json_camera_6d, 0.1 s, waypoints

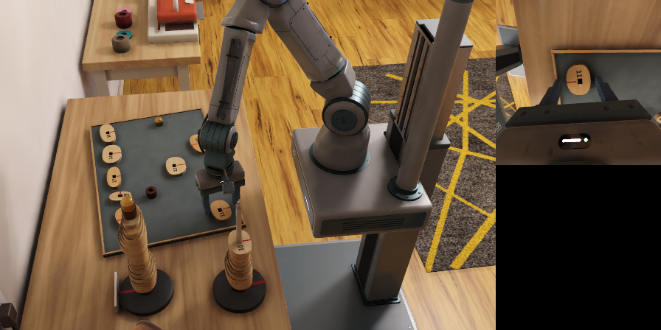R -67 102 1339, -1 74 67, -94 23 -27, 65. Base. Camera 1014, 1 -74 -67
{"arm": {"position": [-0.067, 0.102, 1.339], "rotation": [0.353, 0.628, -0.693, -0.936, 0.233, -0.265], "gripper": 0.065}, "base": [0.000, 0.000, 0.000]}

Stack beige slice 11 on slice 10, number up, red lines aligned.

{"arm": {"position": [-0.067, 0.108, 1.345], "rotation": [0.362, 0.626, -0.691, -0.932, 0.237, -0.274], "gripper": 0.065}, "base": [0.000, 0.000, 0.000]}
